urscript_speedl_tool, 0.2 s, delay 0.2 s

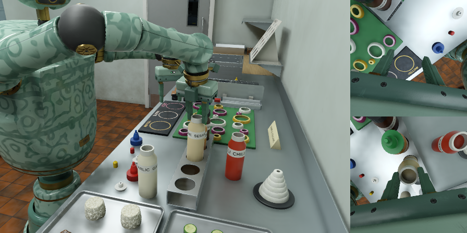R 75 311 725, 9 98 17, 87 1 -50, 38. L -10 324 930, 0 100 -1, -96 -1 -28, 60. Base. Camera 1387, 1 39 92, 100 -2 0

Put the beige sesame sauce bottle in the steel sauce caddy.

speedl(in_tool([-0.016, 0.001, 0.079, 0.00, 0.00, 0.00]), a=5) # right
rq_move(181) # right
speedl(in_tool([0.000, 0.000, 0.000, 0.00, 0.00, 0.00]), a=5) # left
rq_move(116) # left
set_base([0.000, 0.000, 0.00])
